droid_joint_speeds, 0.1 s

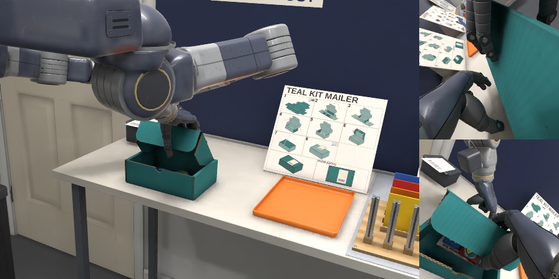R joints 21 94 -114 108 33 -72 107, 508 -41 924, 23 1 -97, 97 1 23, 70, tips 15 7 125, 21 91 126, 4 92 125, -12 91 122, -27 90 109. L joints 8 76 -88 35 114 -62 -68, 619 0 859, 1 1 -100, -9 100 1, 79, tips 16 1 125, 24 -94 125, 6 -94 125, -10 -40 66, -21 -39 60. Torso joints 573. Base. Camera -469 -616 1344, 85 41 -33, 45 -89 5

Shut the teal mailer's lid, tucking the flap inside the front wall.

[-0.02, -0.02, -0.02, 0.50, -0.40, -0.56, 0.36, 0.28, 0.004, -0.012, -0.006, 0.000, 0.000, 0.000, 0.000, 0.000, 0.000, 0.000, 0.000, 0.000, 0.000, 0.000, 0.000, -0.01, 0.00, 0.00, -0.02, 0.00, 0.00, -0.01, 0.17, 0.000, 0.000, 0.000, 0.000, 0.000, 0.000, 0.000, 0.000, 0.000, 0.000, 0.000, 0.000, 0.000, 0.000, 0.000, 0.000, 0.000, 0.000, 0.00]
